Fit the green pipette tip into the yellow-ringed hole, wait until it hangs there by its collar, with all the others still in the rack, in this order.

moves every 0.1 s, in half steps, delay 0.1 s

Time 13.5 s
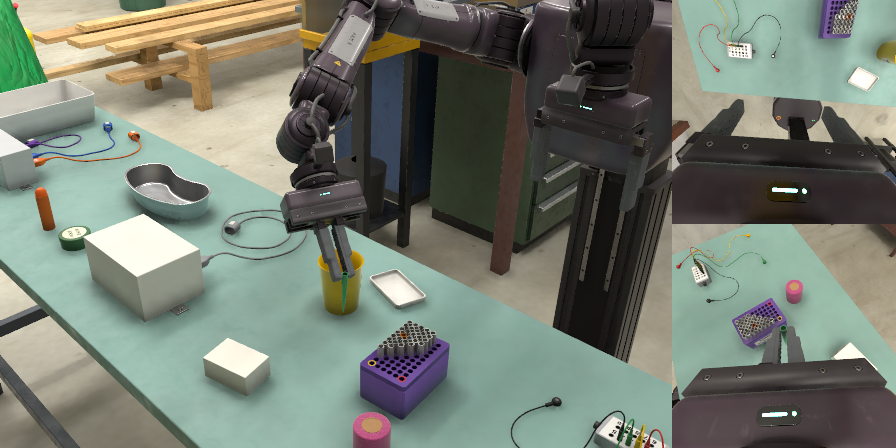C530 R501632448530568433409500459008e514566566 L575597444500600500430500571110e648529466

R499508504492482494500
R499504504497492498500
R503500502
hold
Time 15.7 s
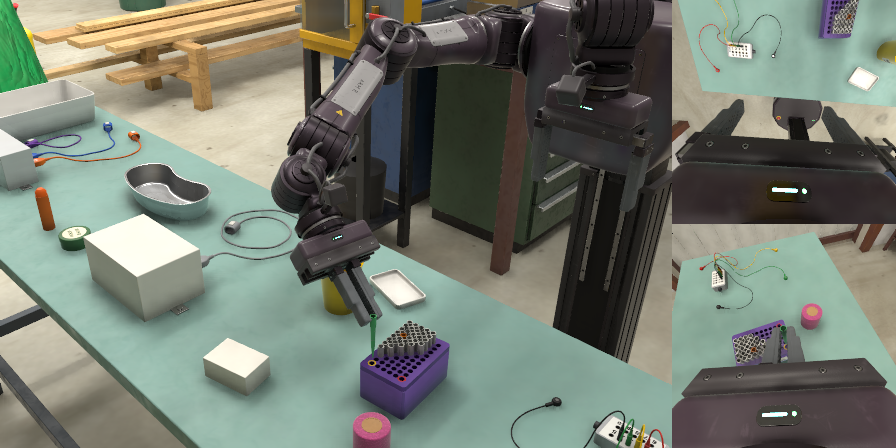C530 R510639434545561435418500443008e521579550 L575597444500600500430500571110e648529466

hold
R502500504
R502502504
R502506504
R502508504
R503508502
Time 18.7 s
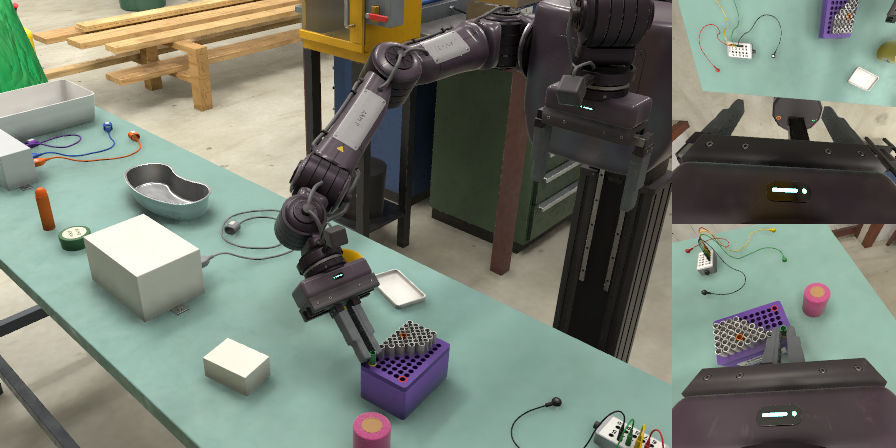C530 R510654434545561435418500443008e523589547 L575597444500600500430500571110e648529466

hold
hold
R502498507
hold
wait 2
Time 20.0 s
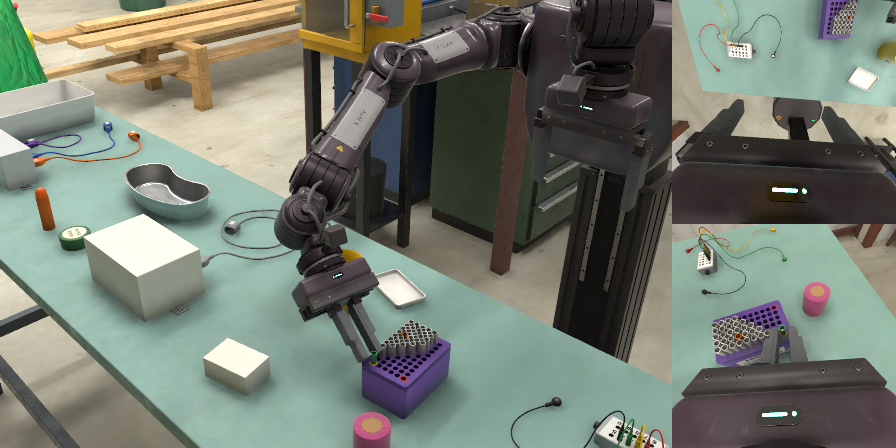C530 R510654434545561435418500443013e522589547 L575597444500600500430500571110e648529466

R494494515
R485486527
R477476538
R472466544500500500509
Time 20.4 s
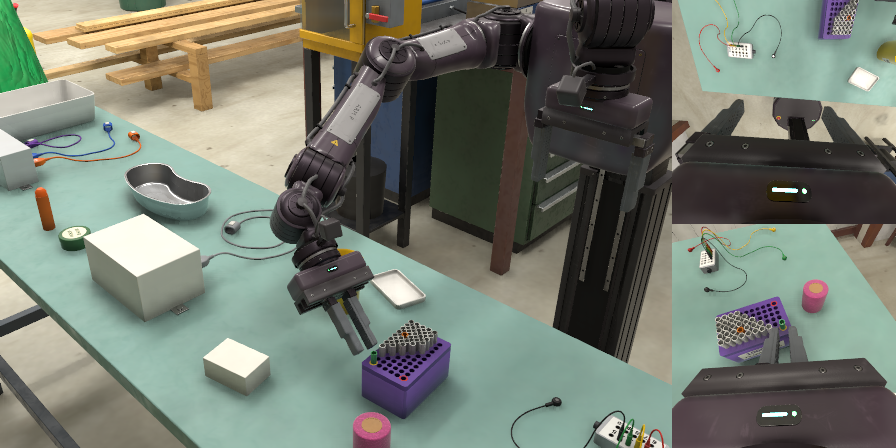C530 R507652438545561435418500443013e520587550 L575597444500600500430500571110e648529466

R474456543
R479450539500500500529
R484446533
R488452523500500500523
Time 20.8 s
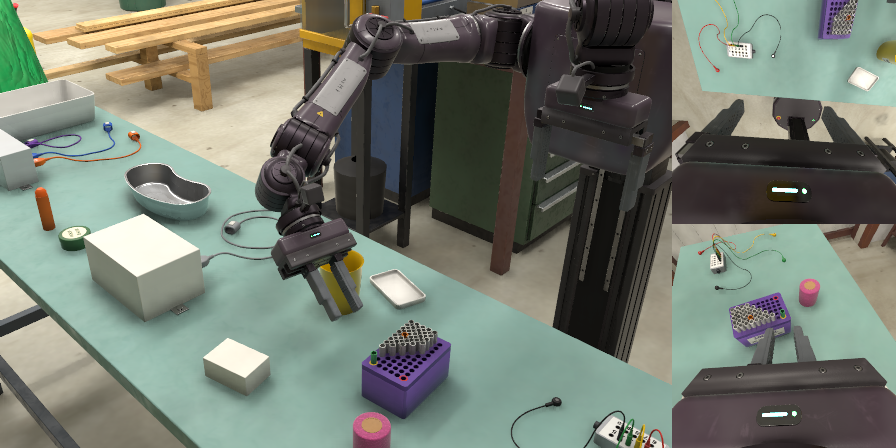C530 R501643446545561434417500444034e515580559 L575597444500600500430500571110e648529466

R495466514
R500482507
hold
hold
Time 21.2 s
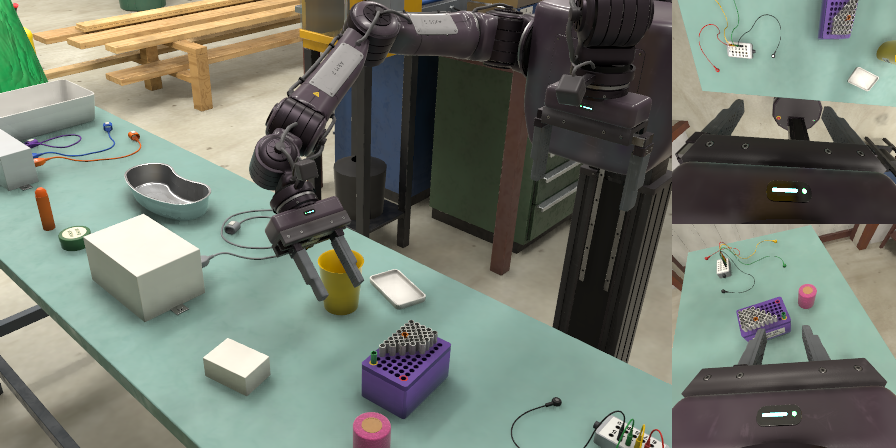C530 R500637449545561434417500444050e514575562 L575597444500600500430500571110e648529466

R503498502
hold
hold
hold
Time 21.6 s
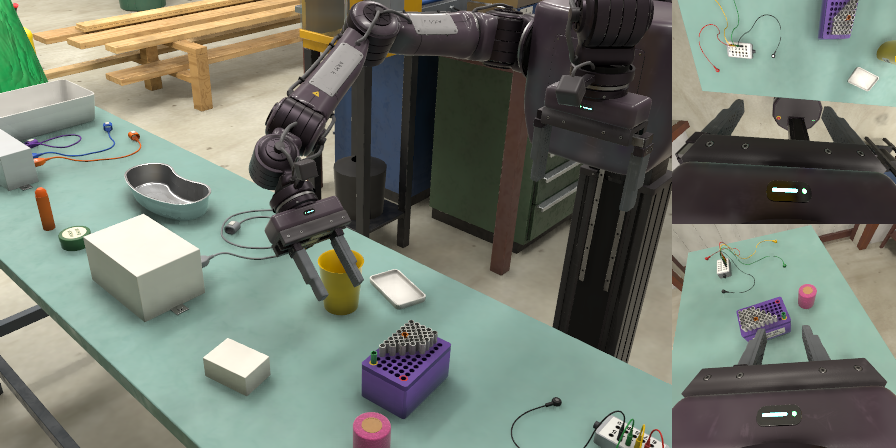C530 R500637449545561434417500444050e514575563 L575597444500600500430500571110e648529466

hold
hold
hold
hold
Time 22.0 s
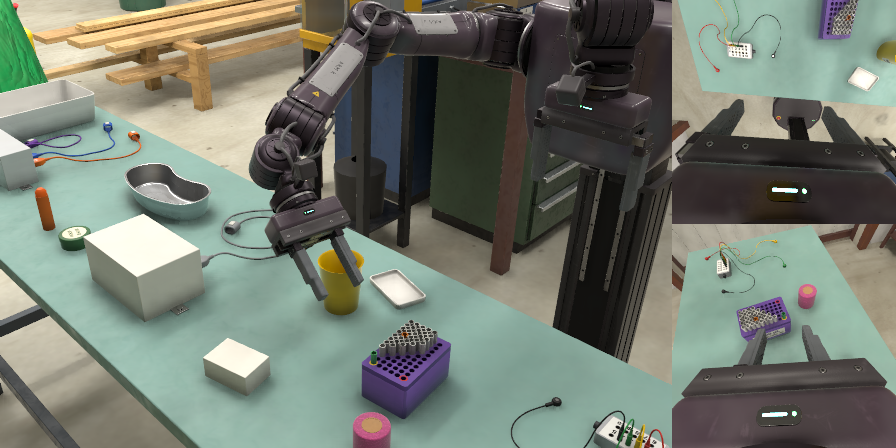C530 R500637449545561434417500444050e514575563 L575597444500600500430500571110e648529466

hold
hold
hold
hold
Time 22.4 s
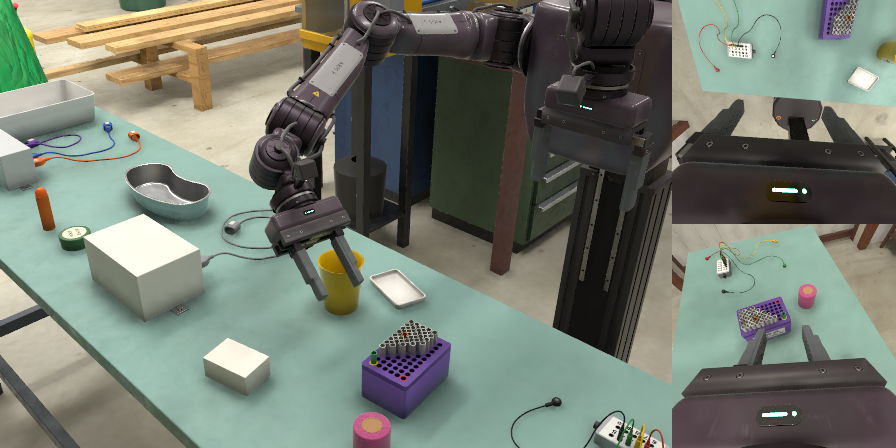C530 R500637449545561434417500444050e514575562 L575597444500600500430500571110e648529466

hold
hold
hold
hold
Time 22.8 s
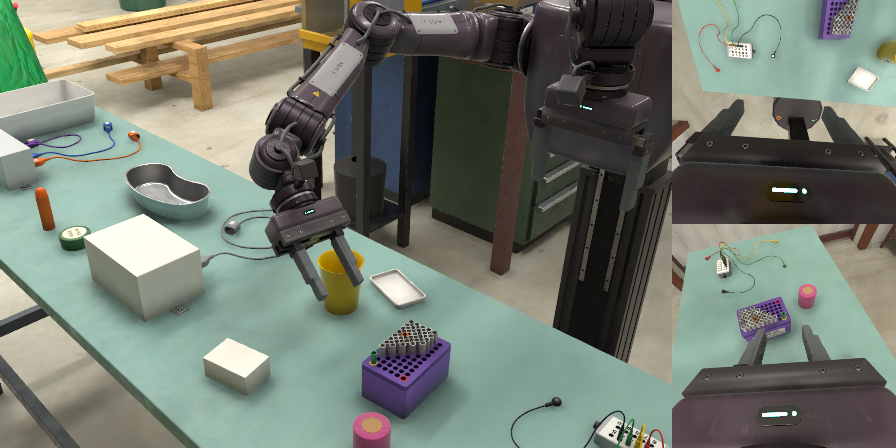C530 R500637449545561434417500444050e514575562 L575597444500600500430500571110e648529466

done
